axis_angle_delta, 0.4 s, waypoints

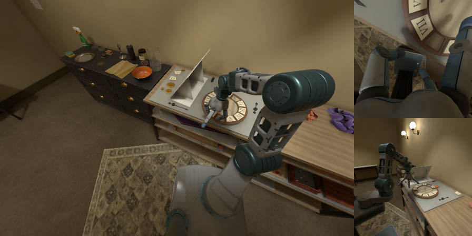R 500 15 940, 0 0 -100, -53 -85 0, 58, tips 0 -39 158, 124 0 138, 0 38 157, -124 0 138. Base. Head 10 55. Camera 12 175 1557, 57 9 -82, 17 -99 0

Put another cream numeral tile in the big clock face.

position: 0.0 -0.1 0.0; rotation: 0.29 0.38 0.88 0.1; gripper: 5.7; thumb: 0.0 0.1 0.0; index: -0.1 0.0 0.0; middle: 0.0 0.0 0.0; ring: 0.0 0.0 0.0
base: -8.9 0.8 -9.8
head: -0.5 -0.1
